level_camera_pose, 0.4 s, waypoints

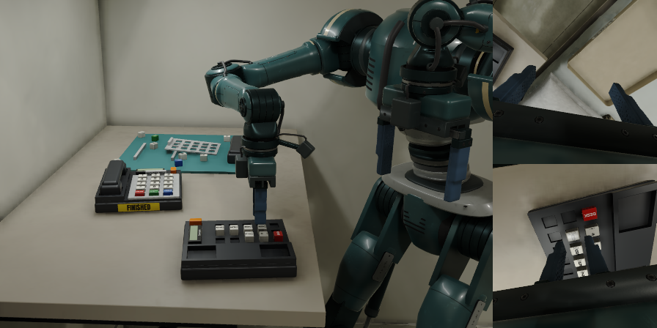R 28 427 985, 0 100 -1, 7 -1 -100, 30. L 234 260 725, 0 100 0, 53 0 -85, 110. Base. Camera 497, 0 32 95, 100 -1 0
R507607496500600499507499400030 L559565431500600500553500415110 B500500500

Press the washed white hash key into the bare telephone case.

R496607536500600500505500400030
